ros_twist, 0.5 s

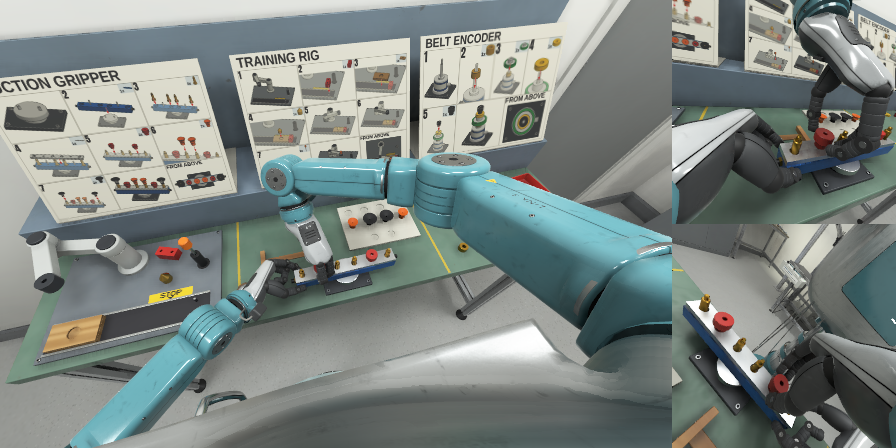R 369 -48 87, 0 0 -100, -98 -19 0, 31, tips 15 24 124, 21 69 125, 4 70 125. L 367 4 45, 0 -79 -62, -100 -1 0, 17, tips 15 -25 124, 14 -69 125, 6 -45 63. Base. Head -14 54. Camera 106 -18 615, 56 -14 -81, -25 -97 0

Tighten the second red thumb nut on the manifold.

right_twist: {linear: {x: 0.000, y: -0.001, z: 0.000}, angular: {x: 0.00, y: 0.00, z: -0.08}}
right_gripper: {position: 0.019}
right_thumb: {thumb_x: 0.001, thumb_y: 0.012, thumb_z: 0.000}
right_index: {index_x: 0.000, index_y: -0.011, index_z: 0.000}
right_middle: {middle_x: 0.000, middle_y: -0.013, middle_z: 0.000}
left_twist: {linear: {x: 0.000, y: 0.000, z: 0.000}, angular: {x: 0.00, y: 0.00, z: 0.00}}
left_gripper: {position: 0.001}
left_thumb: {thumb_x: 0.000, thumb_y: 0.000, thumb_z: 0.000}
left_index: {index_x: 0.000, index_y: 0.000, index_z: 0.000}
left_middle: {middle_x: 0.000, middle_y: 0.000, middle_z: 0.000}
cmd_vel: {linear: {x: 0.000, y: 0.000}, angular: {z: 0.000}}
head: {pan: 0.00, tilt: 0.00}
